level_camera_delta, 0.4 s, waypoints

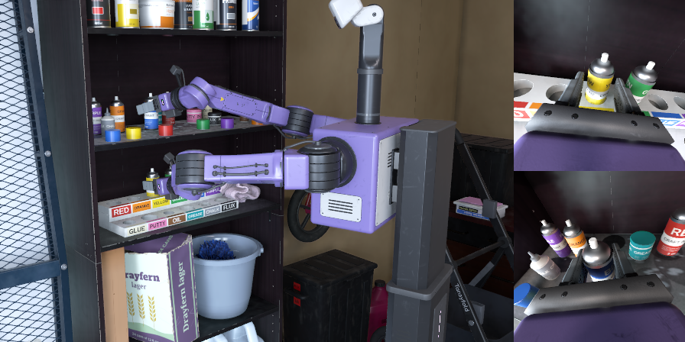R -335 197 1755, -83 27 50, 51 0 86, 45. L -328 446 1803, -64 16 75, 76 0 65, 55. Base. Camera 1422, 0 22 98, 100 0 0

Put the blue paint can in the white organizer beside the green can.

R651488491501500501490 L583418410506502506500
